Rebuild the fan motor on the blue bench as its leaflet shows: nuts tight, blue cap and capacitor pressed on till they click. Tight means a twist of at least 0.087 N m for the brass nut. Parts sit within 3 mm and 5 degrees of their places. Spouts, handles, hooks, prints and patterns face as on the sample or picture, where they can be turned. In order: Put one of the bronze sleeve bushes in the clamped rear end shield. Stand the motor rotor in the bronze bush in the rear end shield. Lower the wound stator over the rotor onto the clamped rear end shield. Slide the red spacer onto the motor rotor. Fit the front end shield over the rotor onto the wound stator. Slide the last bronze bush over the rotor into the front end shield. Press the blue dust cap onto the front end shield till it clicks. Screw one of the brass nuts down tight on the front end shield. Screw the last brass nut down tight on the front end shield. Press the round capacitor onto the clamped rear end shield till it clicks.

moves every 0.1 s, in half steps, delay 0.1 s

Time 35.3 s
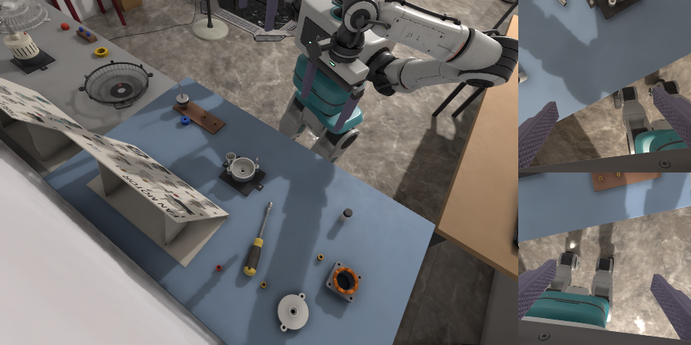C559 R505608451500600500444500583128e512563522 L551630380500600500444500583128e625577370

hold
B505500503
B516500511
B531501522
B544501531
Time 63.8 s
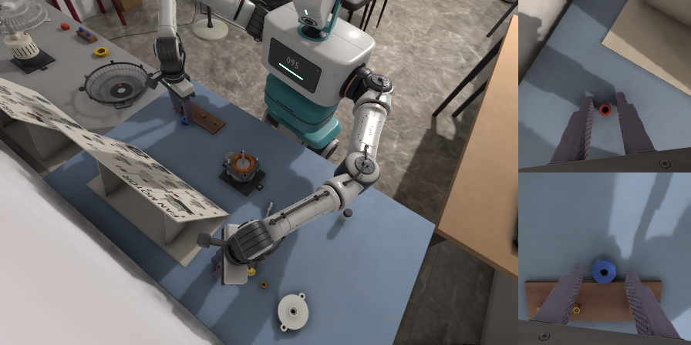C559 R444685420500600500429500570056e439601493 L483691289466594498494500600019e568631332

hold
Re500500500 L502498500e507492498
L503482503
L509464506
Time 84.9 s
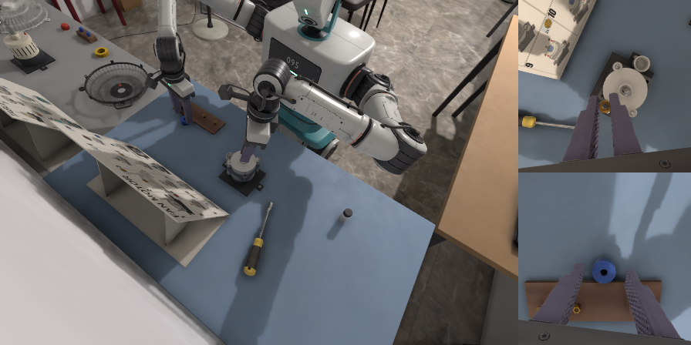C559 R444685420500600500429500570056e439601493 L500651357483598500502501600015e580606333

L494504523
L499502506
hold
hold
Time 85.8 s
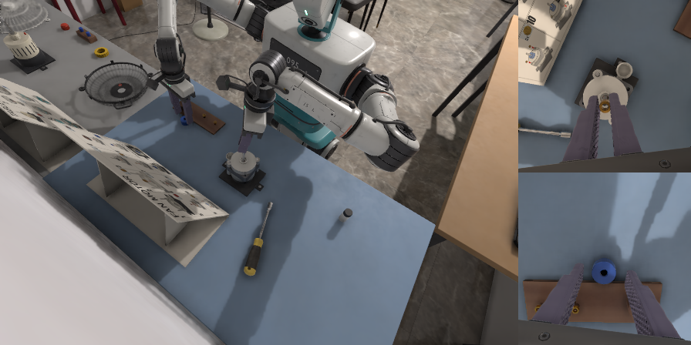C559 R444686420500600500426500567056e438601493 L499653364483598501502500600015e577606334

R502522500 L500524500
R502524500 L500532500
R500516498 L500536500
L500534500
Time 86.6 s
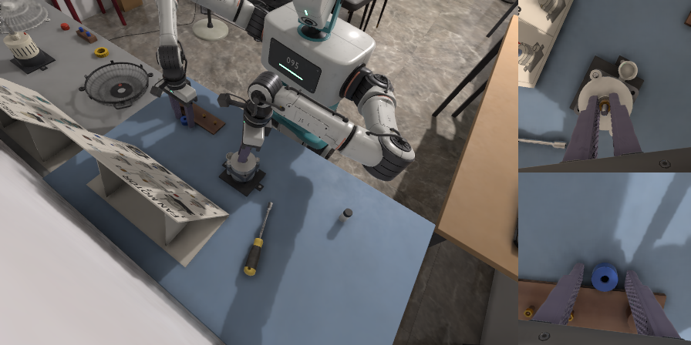C559 R445691419500600500421500561056e437604492 L499665364482598501502500600015e578612332

L500524500e502502499
L500532500500500498500
L500542500
L500550500
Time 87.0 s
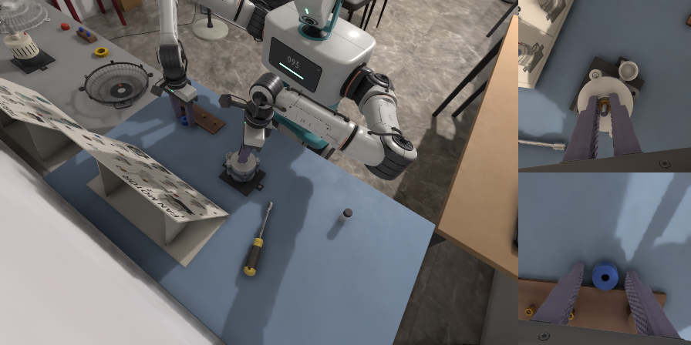C559 R445691420500600500421500561056e437603492 L499666364481598500502500600015e578612332

L500550500
L500538500
L500522500
L500504500
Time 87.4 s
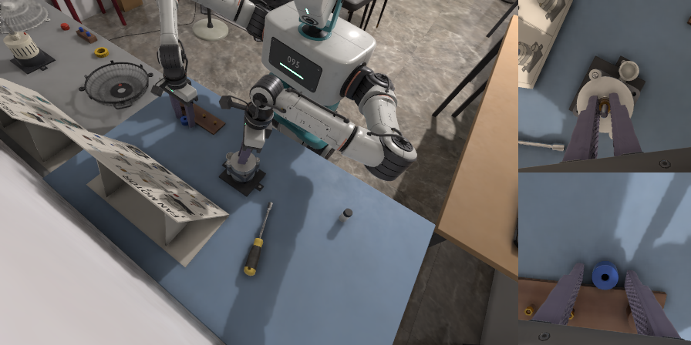C559 R445691420500600500421500561056e437604492 L499667364481598500502501600015e578612332

L500500500
hold
hold
hold
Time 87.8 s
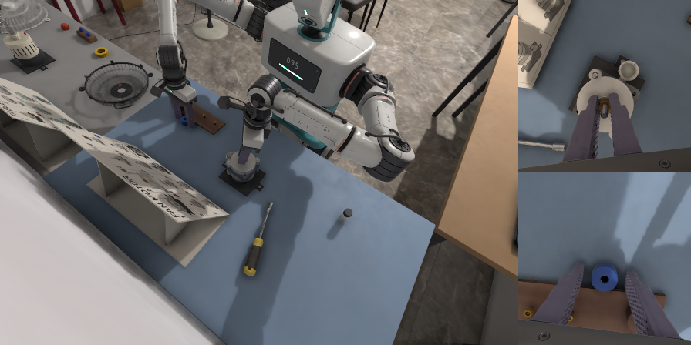C559 R445691420500600500421500561056e437604492 L499667364483598500502500600015e578612332

R500502500500498500460 L500500500500500500513
R500502502500498500460
R500500502500500500460
R500500500
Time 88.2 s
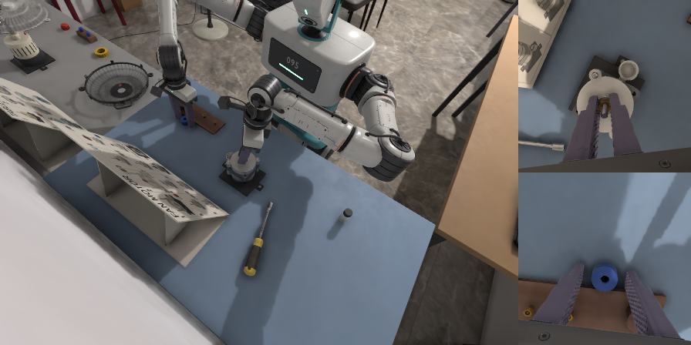C559 R445691420500600500421500561056e437604492 L499667364483598500502500600015e578612332

R500500498500500500461
hold
R500498500 L500496500
R502484500 L500478500
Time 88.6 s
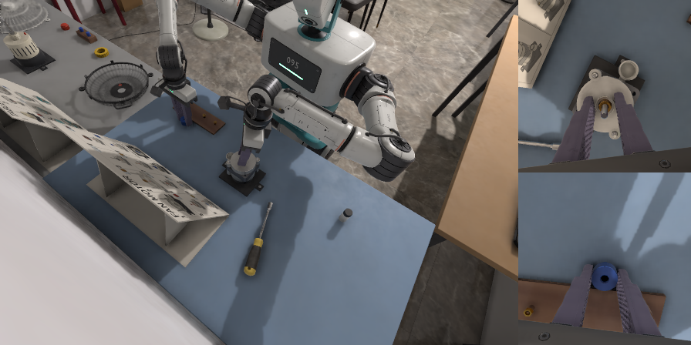C559 R445691419500600500421500561032e437604492 L499667364483598500502500600028e578612332

R505466495 L500458500
R522452478 L500440500
R540444460 L504432499
R553444449e521460445 L527448490500500498500
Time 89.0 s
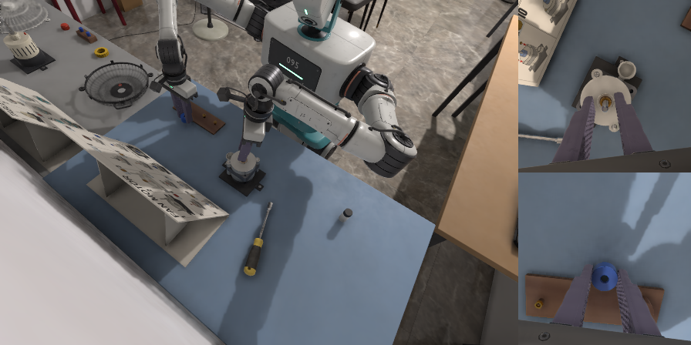C559 R447684417500600500421500561032e438601491 L499658364482598500502500600028e577609333

R559446444e527460441 L555470478501500496520
R562448439e529466439 L578488467499500496500e568500490
R562452439e529470437 L594502461499500494500e585510490
R562454439e534474436 L600510460502500492500e589520490
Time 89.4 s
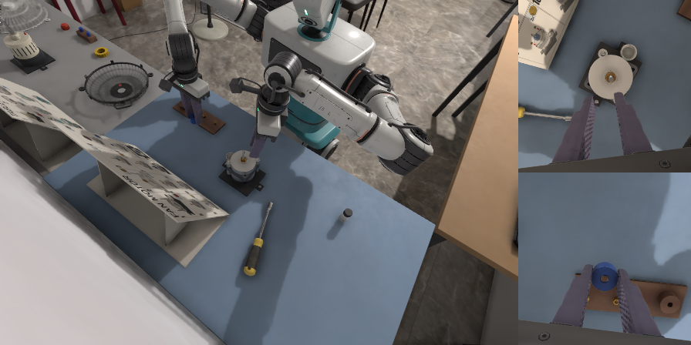C559 R459672405500600500421500561032e444593477 L509651359484599500502500600028e587606332

R564458437e538478435 L598516460501500494500e590526495
R564460439e542480436 L599518458499500494500
R564460437e544482437 L598520460500500492500
R564462437e548486436 L598524460500500492500
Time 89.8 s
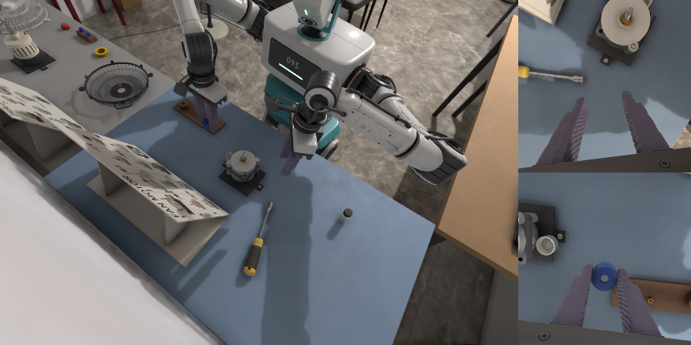C559 R473662391500600500421500561032e452587463 L531654349489599500502500600048e607612331

R565466435e554490437 L596528459500500492500
R565468435 L596530461500500492500
R565468435 L596532461500500492500
R562478441 L594536461499500494500
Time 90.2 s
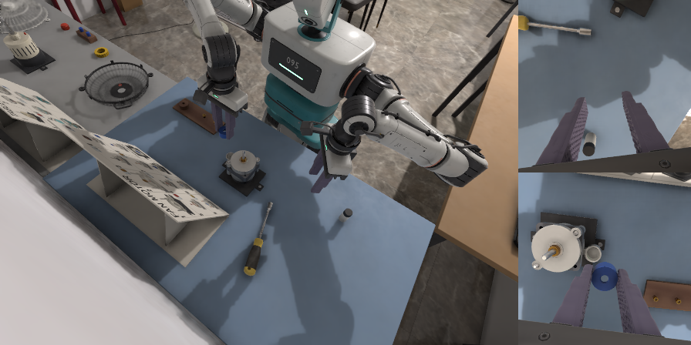C559 R487654376500600500421500561032e464585448 L553659340494600500502500600048e627620335

R553486449 L591540462499500494500
R538500462 L585546465499500494500
R525510475 L575550469499500494500
R511510488 L550546479
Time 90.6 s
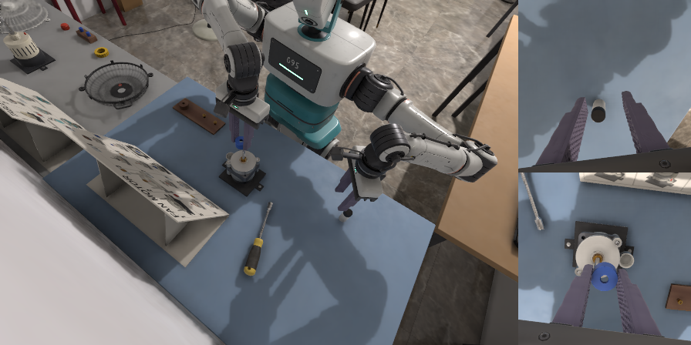C559 R499651365500600500421500561032e475587436 L573669331498600500502500600048e644628344

L526536488
R498500500 L510520494
hold
hold
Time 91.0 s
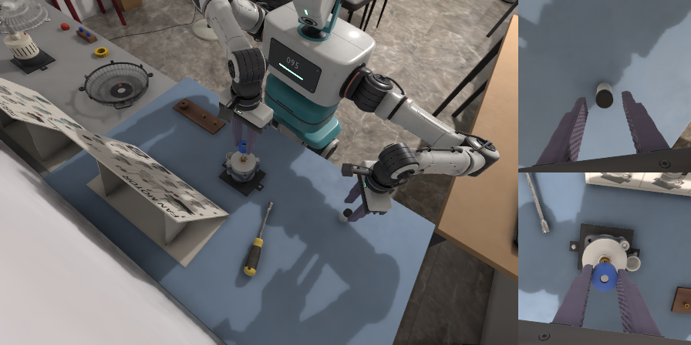C559 R500652363500600500421500561032e476588435 L580676328500600500502500600048e650631349

hold
hold
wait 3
R500516500
R500532500e496504499
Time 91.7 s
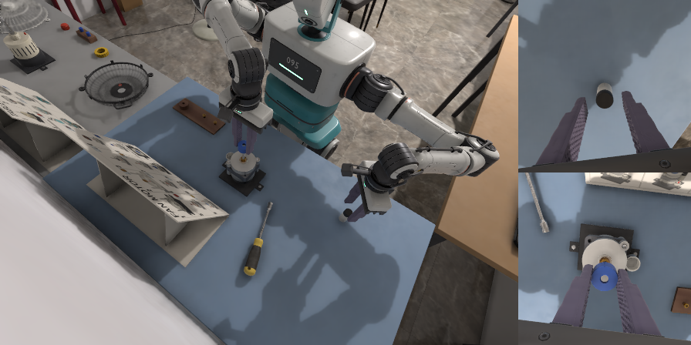C559 R500652363500600500421500561032e476588434 L580676328500600500502500600048e650631349

R500532502
R500524500
R500522500
R500524500
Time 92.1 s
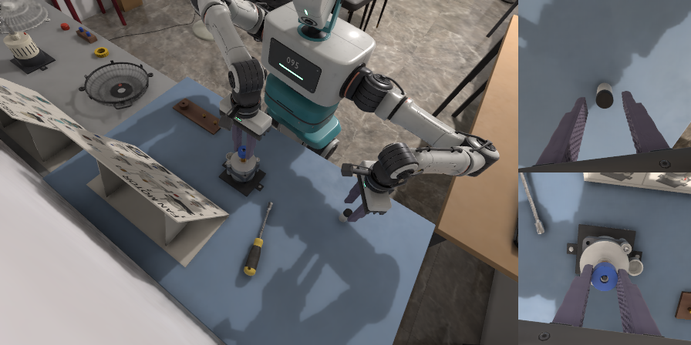C559 R500659363500600500421500561032e475589434 L580676328500600500502500600048e650631349

R500526500
R500528500
R500524500
R498520500
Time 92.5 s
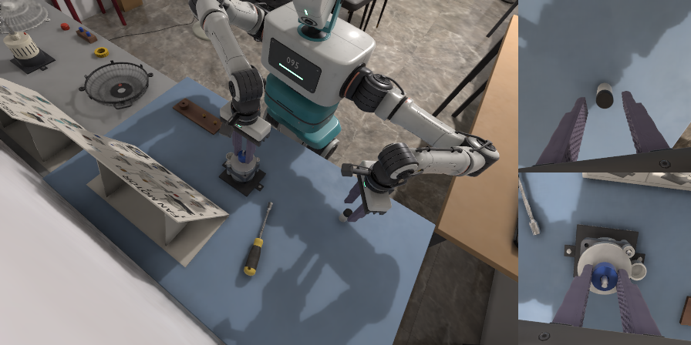C559 R500665363500600500421500561032e474591434 L580676328500600500502500600048e650631349

R498518500
R500518500
R500526500
R500528500
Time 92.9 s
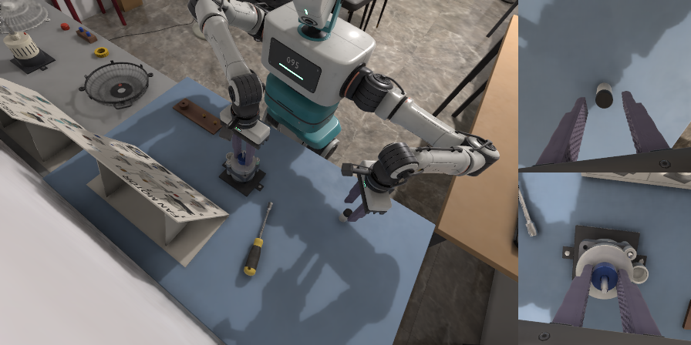C559 R500667363500600500421500561032e473593433 L580676328500600500502500600048e650631349

R500538500 L499502498
R500546500
hold
R500544500
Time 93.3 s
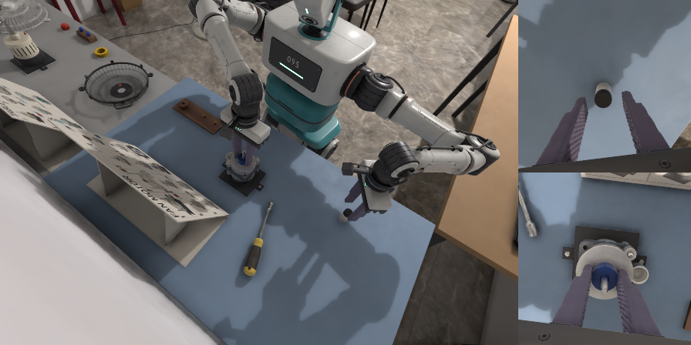C559 R500667363500600499421500561032e473593433 L581676328500600499502501600048e650630349

R500524500
R500506500e504496501
R500502500
hold
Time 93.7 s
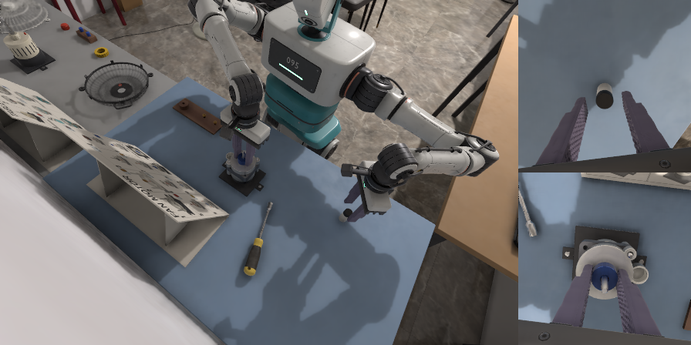C559 R500667363500600499421500561032e473592433 L580677328500600500502500600048e650631349

hold
hold
R500502500502500500513
hold
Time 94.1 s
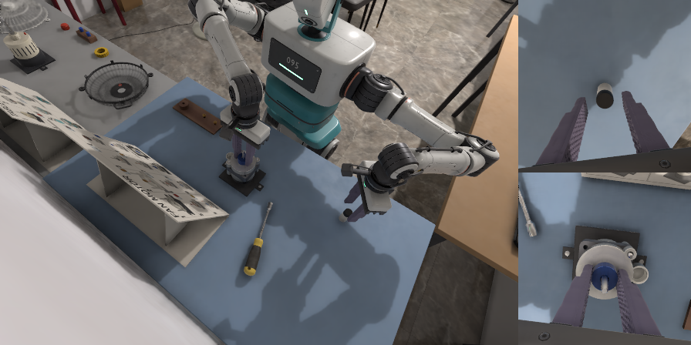C559 R500667363500600500421500561032e473592433 L580676328500600500502500600048e650631349

hold
hold
hold
hold
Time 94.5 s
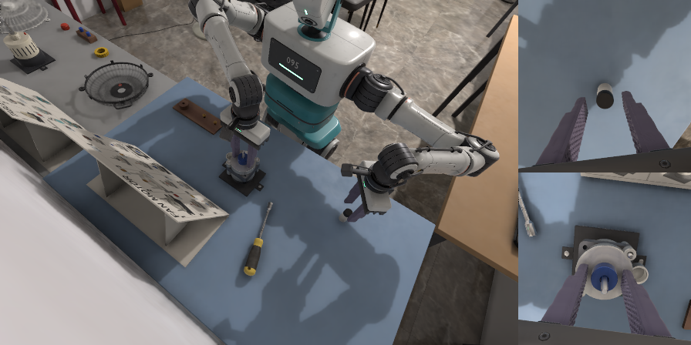C559 R500668363500600500421500561045e474592433 L580676327500600500502500600048e650631349

R500496500
R500480500
R500460502
R496438509500502500500
R489428522500506500481
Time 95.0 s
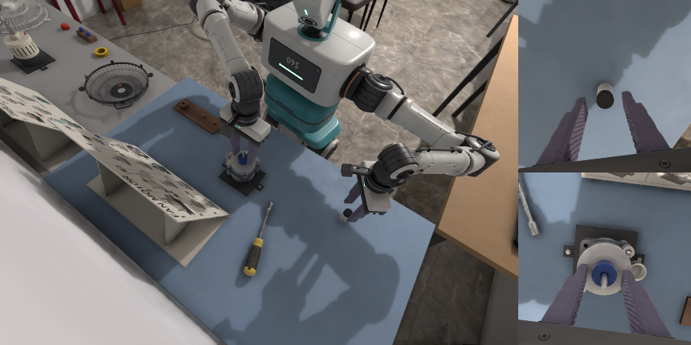C559 R500663363500600500421500561045e474591434 L580676327500600500502500600048e650631349

R477442546500512500500
R463466569500518500500e459462566
R456492582500522500500e448468578
R454514588500522498500e446480580
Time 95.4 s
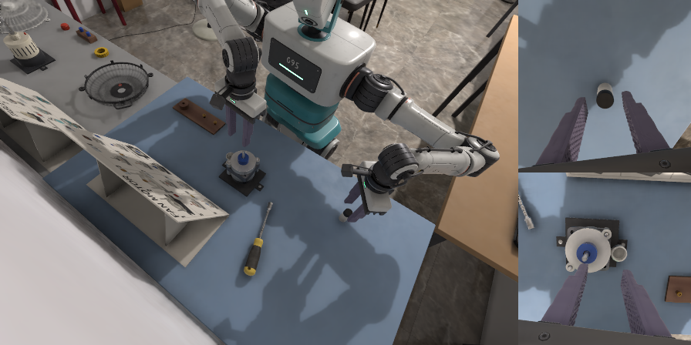C559 R495651373499600499426500568045e469583444 L580677327500600500502500600048e650631349

R455530586502522499500e448490578
R455540584502522500500e454498573
R456546582502522500500e456504572
R459552578502520500500e461510569
